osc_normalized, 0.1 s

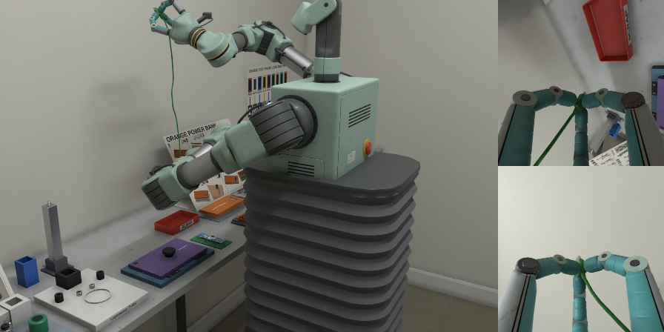R 560 12 697, 91 0 42, 42 0 -91, 10, tips 0 -10 131, 13 5 132, -13 5 132. L 524 5 184, 73 12 -67, -66 -11 -74, 11, tips 0 10 133, 14 -7 133, -13 -7 133. Base. Camera -464 1117 679, 52 -81 -29, -84 -54 0

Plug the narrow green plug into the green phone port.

[0.000, 0.000, 0.000, 0.000, 0.000, 0.000, 1.00, 0.000, 0.000, 0.000, 0.000, 0.000, 0.000, 0.000, 0.000, 0.000, 0.000, 0.000, 0.000, 0.000, 0.000, 0.000, 1.00, 0.000, -0.041, -0.031, -0.050, 0.025, -0.046, 0.044, 0.025, -0.052, 0.000, 0.000, 0.000]
